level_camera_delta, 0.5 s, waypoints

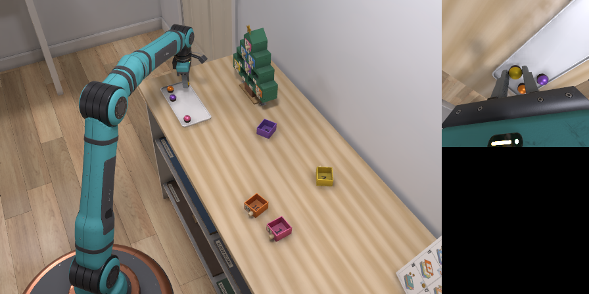R -183 1273 1630, 0 100 0, -7 0 -100, 29. Base. Camera 1322, -2 71 70, 100 3 0

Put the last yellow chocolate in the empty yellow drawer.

R654478347500501500498 B500500500
